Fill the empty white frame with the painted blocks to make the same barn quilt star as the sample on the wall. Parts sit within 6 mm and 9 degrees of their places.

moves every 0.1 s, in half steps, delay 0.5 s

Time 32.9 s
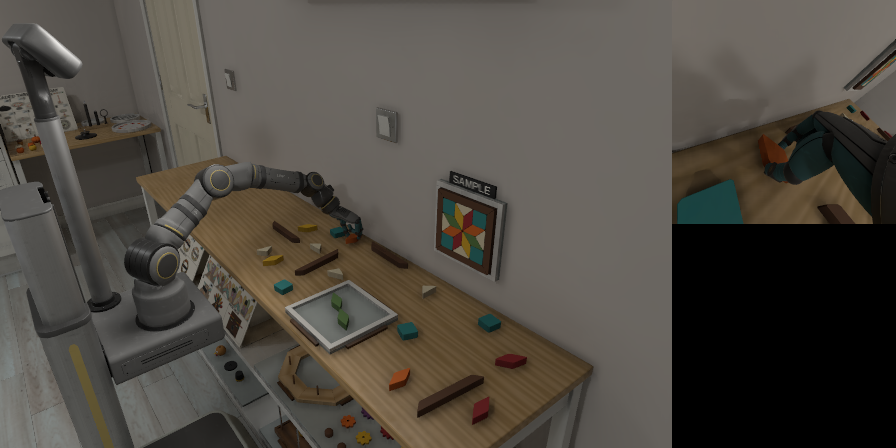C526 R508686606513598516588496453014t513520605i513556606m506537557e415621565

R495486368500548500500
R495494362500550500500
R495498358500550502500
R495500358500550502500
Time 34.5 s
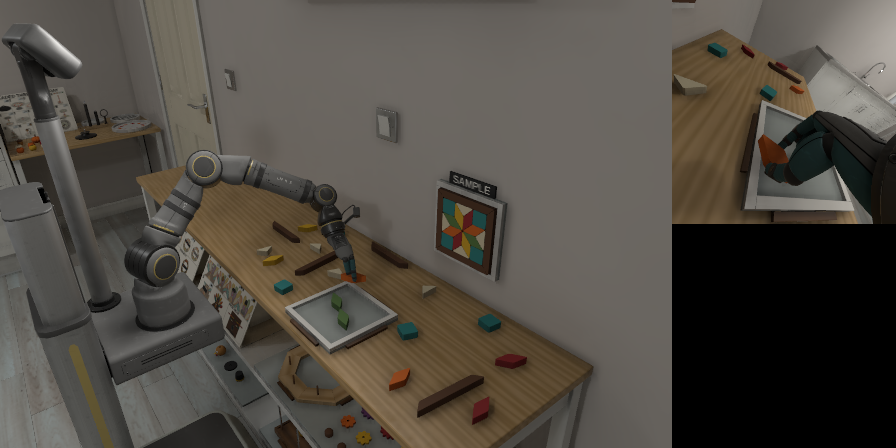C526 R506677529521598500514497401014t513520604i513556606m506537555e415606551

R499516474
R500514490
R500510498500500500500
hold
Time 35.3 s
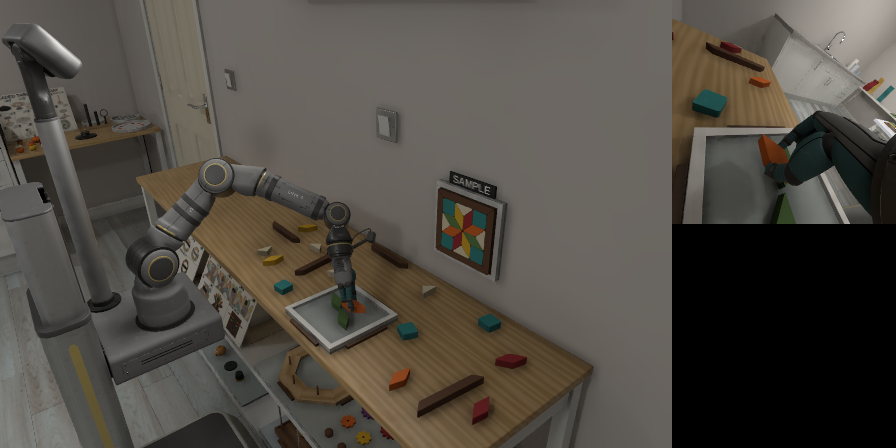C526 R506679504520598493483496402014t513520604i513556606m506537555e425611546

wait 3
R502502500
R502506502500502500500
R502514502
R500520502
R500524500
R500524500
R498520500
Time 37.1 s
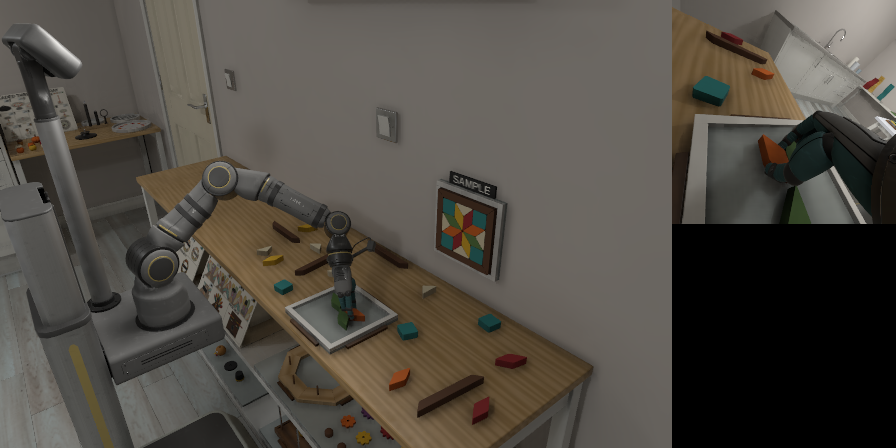C526 R506686504520598493482496402014t513520604i513556606m506537555e427613547

R500490500t500498500i500502500
R500480500t500498500i500502500
R498470504t500495500i500507500m500500501
R494464510500498500500t500490500i500511499m500500504
R481460524502498502500t500492500m500500505
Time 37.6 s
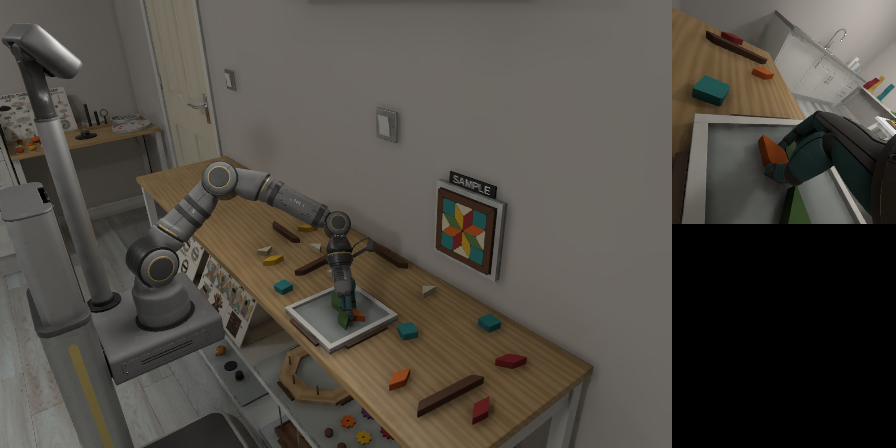C526 R505686504520598493482496402015t513519604i513557606m506537555e426613547

R469462539502496504500t500496500m500500505
R453474561502494506500i500501500
R440486579500492506500m499500502
R430496590500490508500
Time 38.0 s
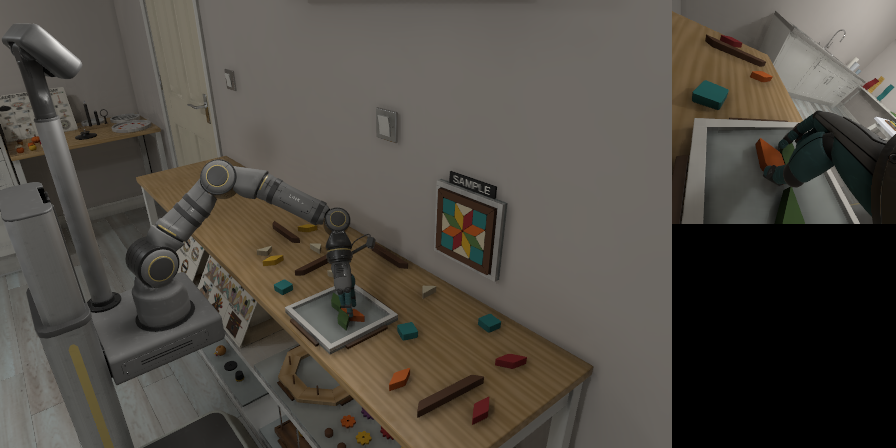C526 R505683505520598493482496402021t512516604i513562606m506537556e426612547

R424498598500490508500m500500501
R422500602502490510500
R420500602502490510500
R422500602502490510500
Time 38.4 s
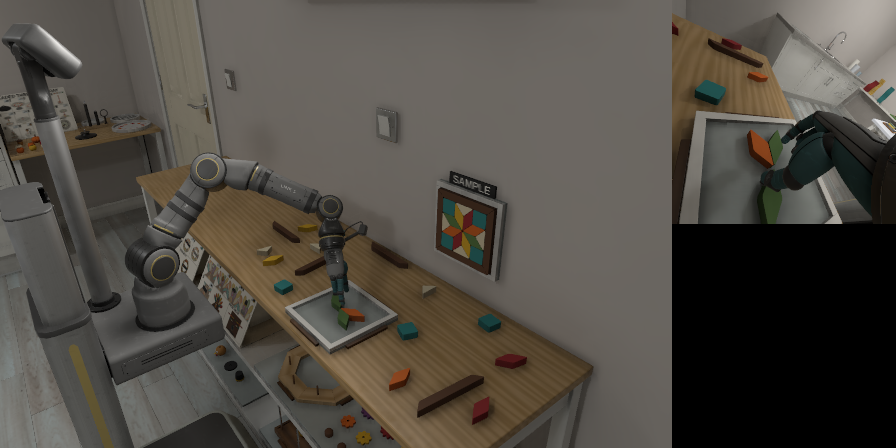C526 R500677512518598494485497401030t512510604i513569605m506536561e420607548

R422500602502490510500
R422500604500490510500
R420500604500490510500
R420500604500490510500
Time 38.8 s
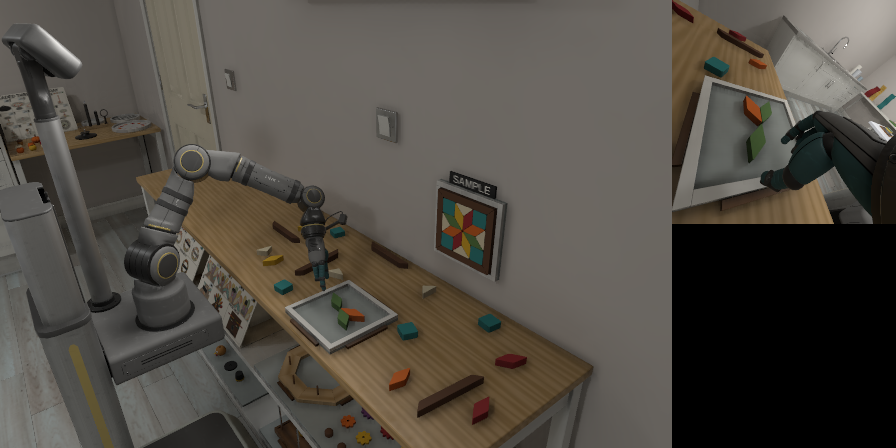C526 R487677528514599495491496400030t512510604i513569605m505536562e409602551

R420500604502490510500
R422500604502490510500
R422500602500490508500
R426500594500490508500
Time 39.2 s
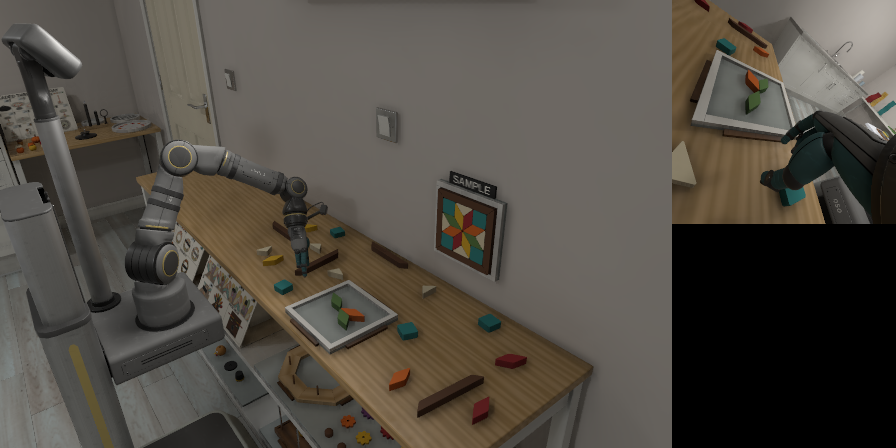C526 R473677545510599496497496400030t512510604i513569605m506536562e400599551

R434502586500490508500
R448508567
R465518547500496506500
R479522526
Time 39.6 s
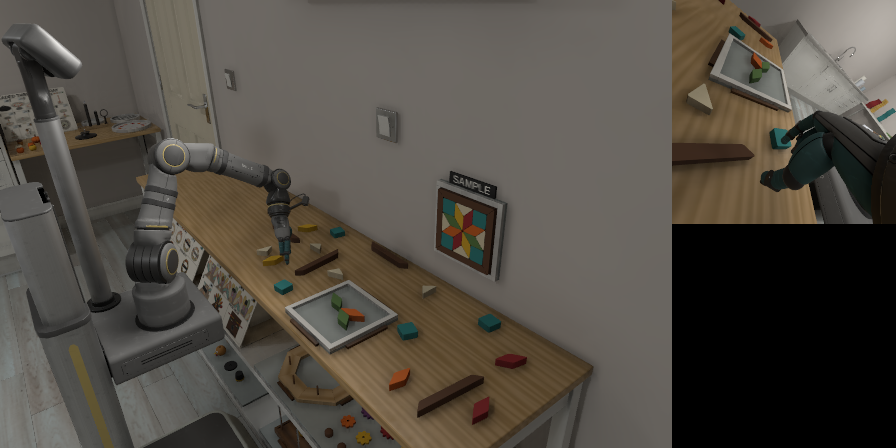C526 R459677563505600497504497400030t512510604i513569605m506536562e393598552

R494520512
R500514502
hold
hold
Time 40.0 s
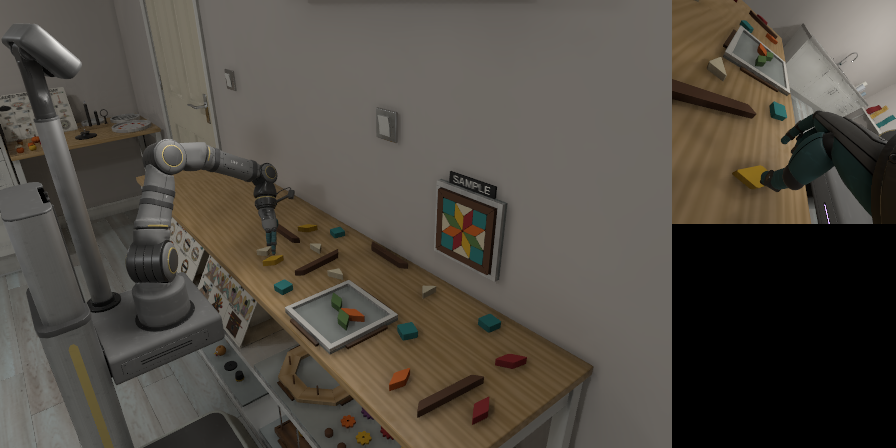C526 R448677576502600496509496400030t512510604i513569605m506536562e390599555

hold
hold
hold
hold
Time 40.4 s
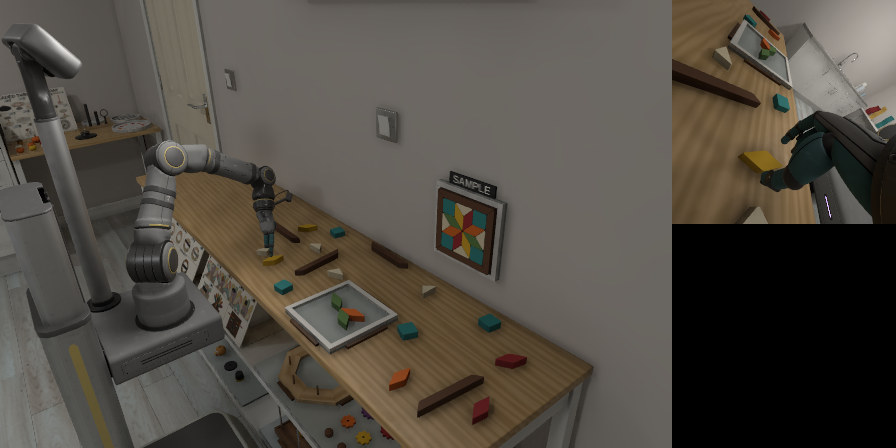C526 R446681579500600496509496400030t512510604i513569605m506536562e389601558

R500514498502498500500t500505500i500495500
R498526498
R498536498t500505500i500495500
R500534498t500504500i500495500
R502526498t500504500i500495500
R502516498t500504500i500495500
R502508498t500504500i500495500
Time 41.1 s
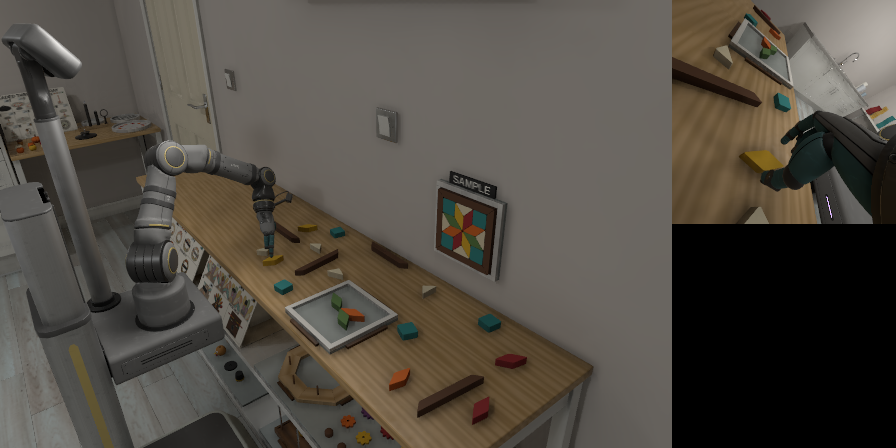C526 R446682578500600497510497401027t512512605i513566605m506536562e389601558

Rt500504500i500495500
Rt500505500i500495500
Rt500501500i500498500
Rt501505499i501495499m500500499
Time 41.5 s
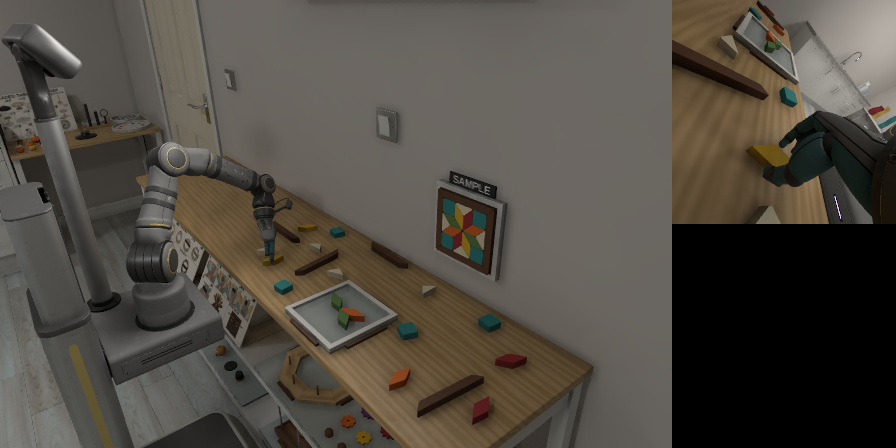C526 R446687578500600497510497401019t513517605i513560605m506536562e390603560

Rt501506498i501494498m500500497
Rt501508498i501492498
Rm500500497
R500494500m500500497
R500486500
R502476496500498500500m500500497
R506466492
R513460478500496500500
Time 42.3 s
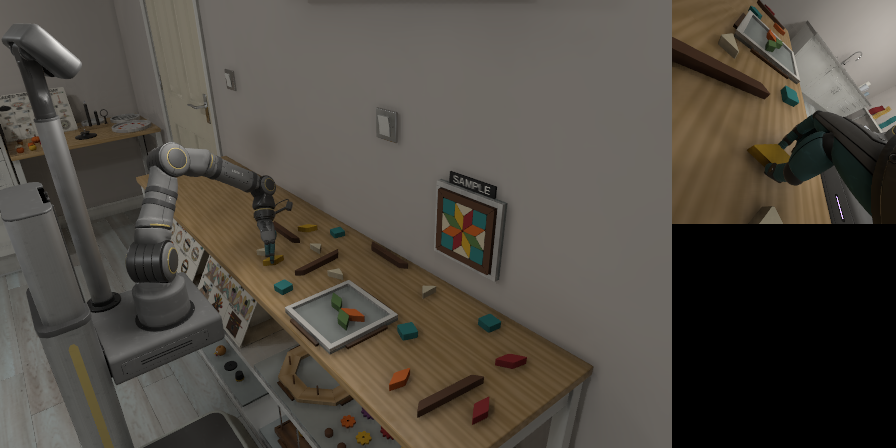C526 R446688578500600497510497401014t513520604i513556605m506536560e390603560

R523458463500492500500
R535462439500488500500
R550468415498484500500
R560476397498482500500
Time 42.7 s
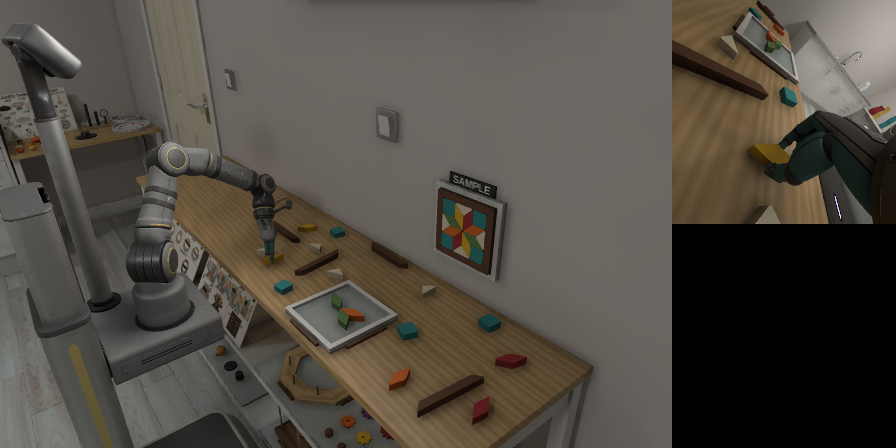C526 R446686578500600497510497401014t513520604i513556605m506537557e390602559

R567486386500478500500
R571494380500476500500
R577500380500476500500
R581500380500476500500
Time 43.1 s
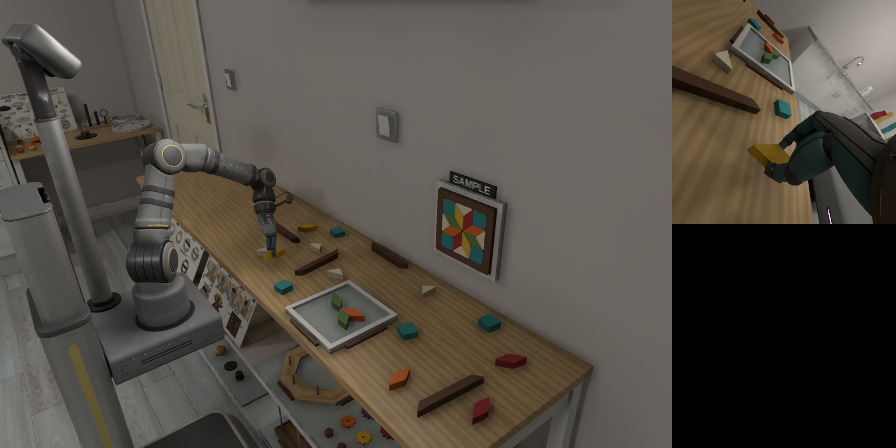C526 R449680573500600497514497401014t513520604i513556605m506536555e390598554

R583500382500476500500
R581498380500476498500
R579500378498476498500
R575500376498476498500
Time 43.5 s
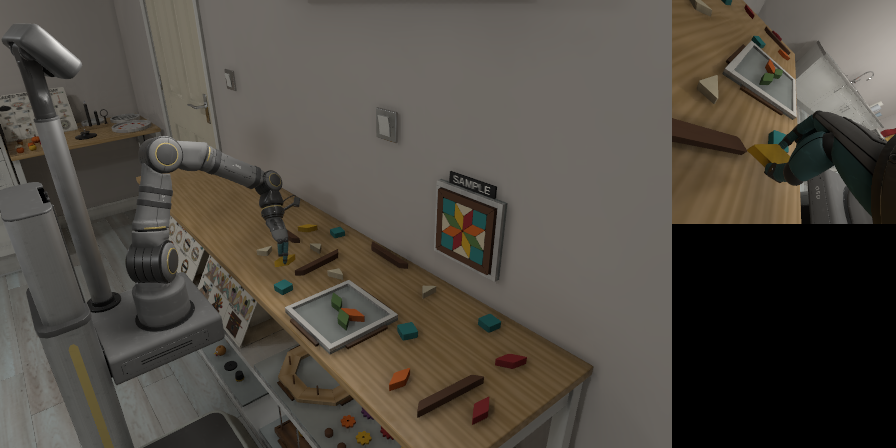C526 R460677556501600497526497403014t513520604i513556605m506536555e392593545

R569500374500476498500
R563500375500476498500
R557498383500478498500
R548502403500482500500
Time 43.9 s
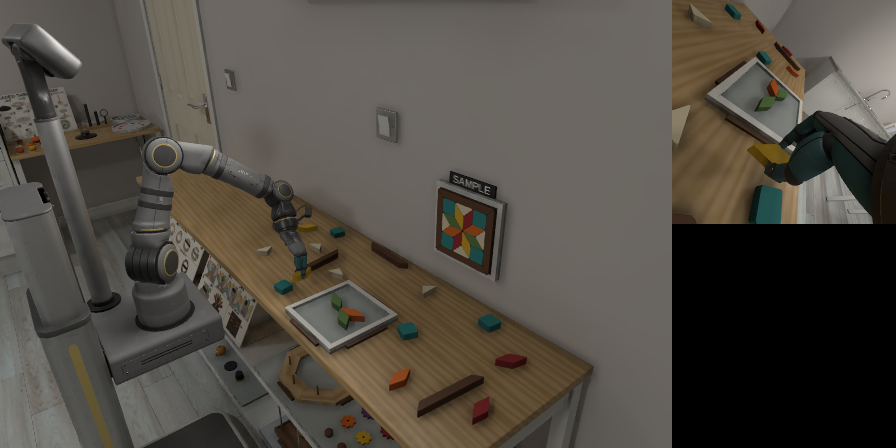C526 R473677536500600498539498408014t513520604i513556605m506536555e395592539

R536506427500486500500
R521512452
R511516476
R504514492500498498500
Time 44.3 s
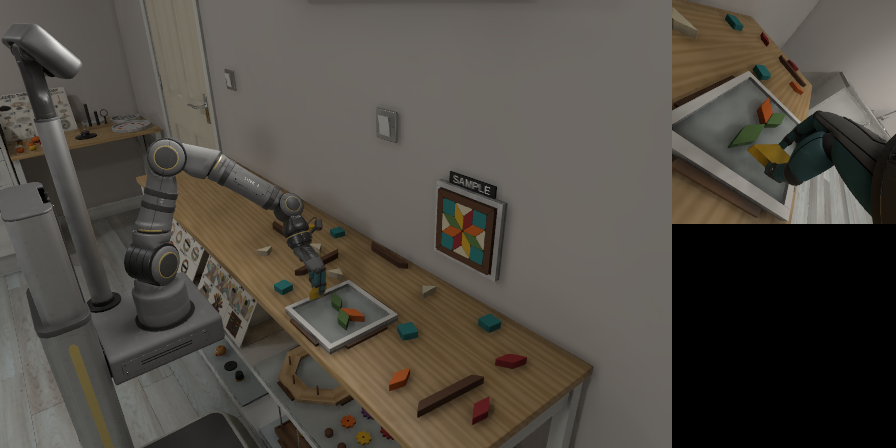C526 R485677515501600498551498414014t513520604i513556605m506536555e401592536

R502510498
hold
R502502500
hold
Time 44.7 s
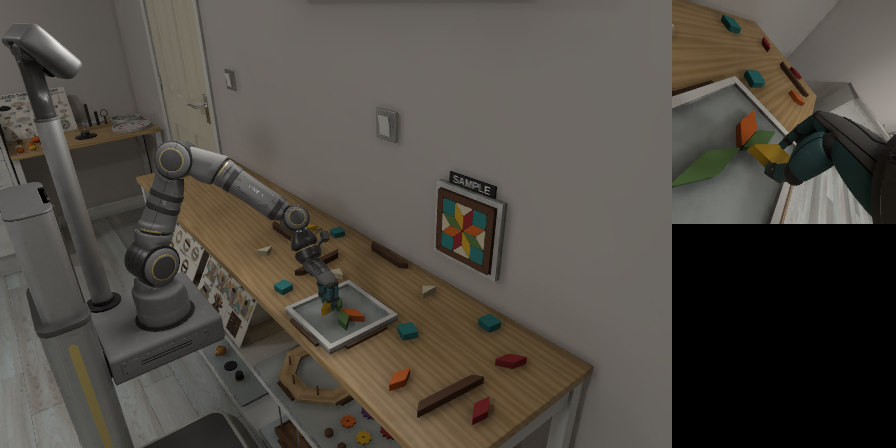C526 R492678502501600498559498419014t513520604i513556605m506536555e406593534

hold
Rt499507499m500501499
hold
hold
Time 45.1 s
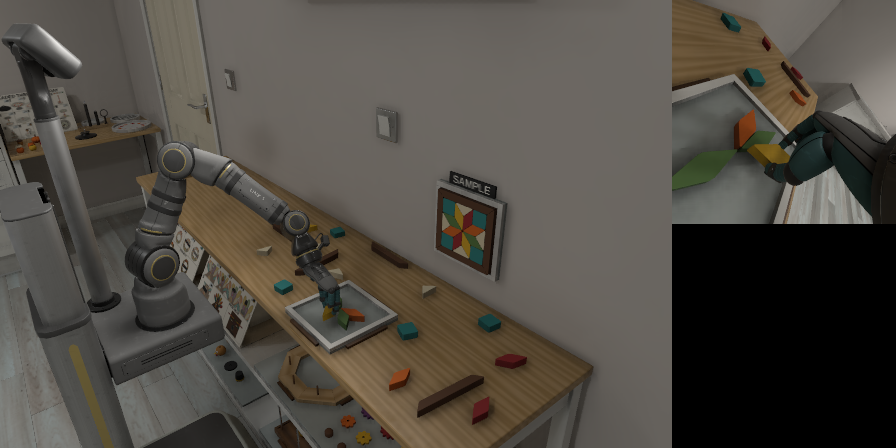C526 R492680500502600498559497419014t513520604i513556605m506536555e407594534

hold
R500510500498500500500
R498522500498498502500
R498528500
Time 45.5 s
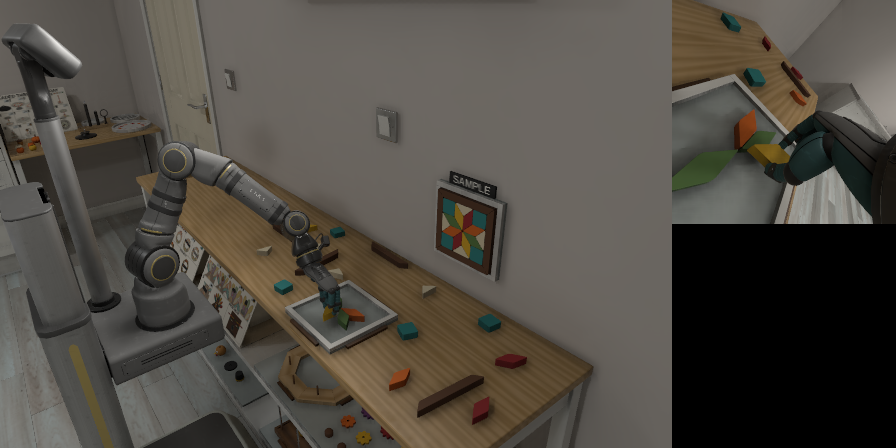C526 R492680500502600498559497419014t513520604i513556605m506537555e407594535

R500526500
R504520502
R506514504t502507499
hold
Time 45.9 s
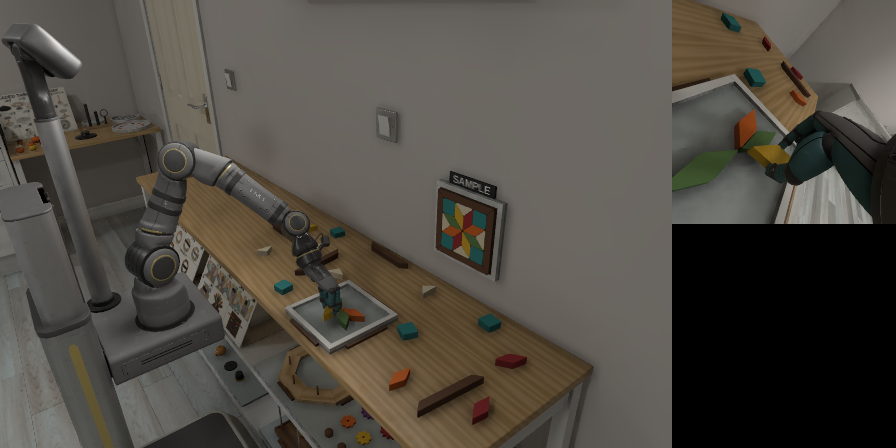C526 R492680500502600498559497419014t512520605i513556605m506537554e408594535

hold
hold
Rt500506499i501495499
R500502500t500502500i500498500
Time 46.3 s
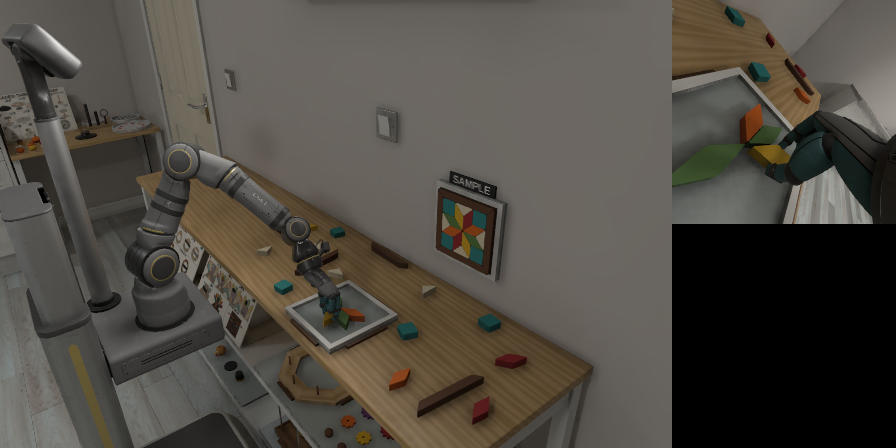C526 R492684501501600497560497420014t512520605i513556605m506537554e410596537

Rt500499500i500501500
R500498500t500499500i500501500
R502490500t500498500i500502500
R502480500t500497500i500502500
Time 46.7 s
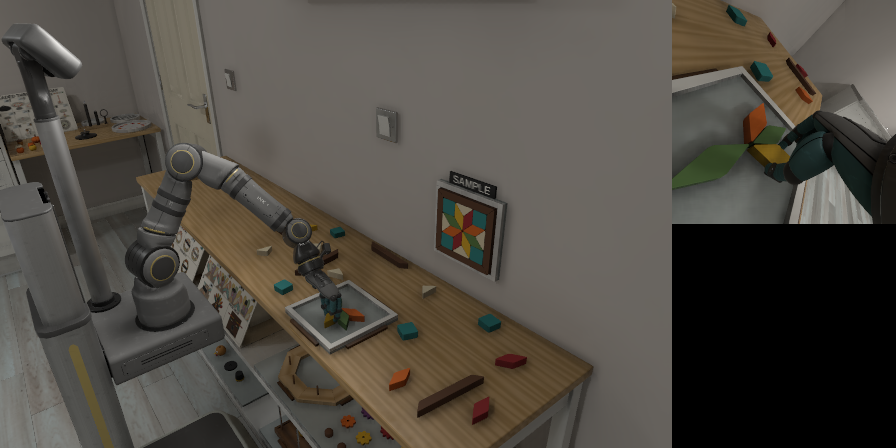C526 R493685501501600497560497420014t513520605i513556605m506537554e411596537

R502470500t500495500i500506500m500500501
R504462502500496500500t500491500i500510500m500499504
R510458506500488500500t500493500m500499506
R516458510500480500500m500499506
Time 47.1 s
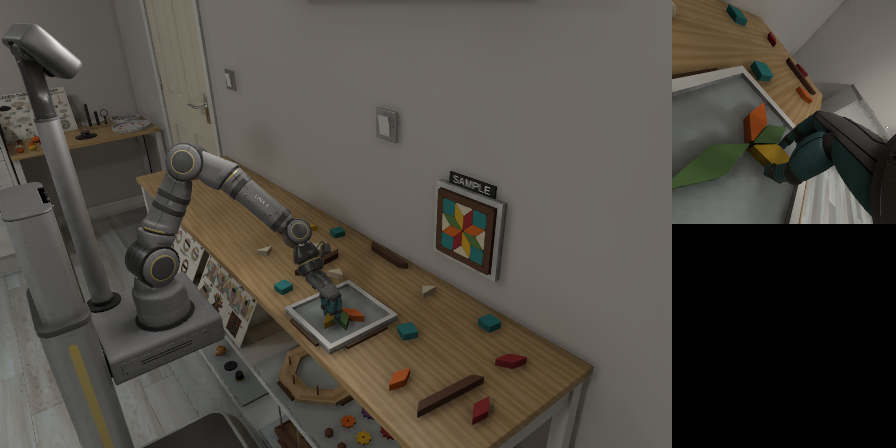C526 R493686501501600497560497420016t513519605i513557606m506537554e411596537

R524466517500472500500
R528476519500464500500
R533486523500458498500
R535492525500454498500m500500501
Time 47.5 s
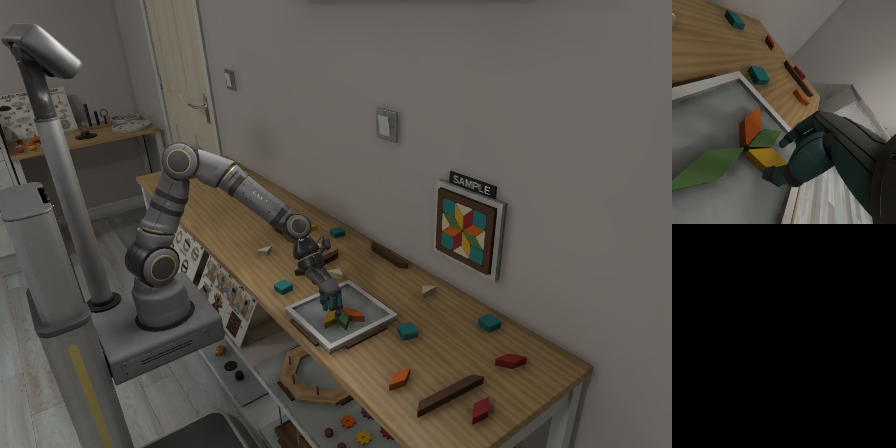C526 R493682501501600497560497420024t512514605i513563606m506537556e409595536

R537498525500452498500
R537500525500452500500
R533500523500456500500
R530498521500462498500
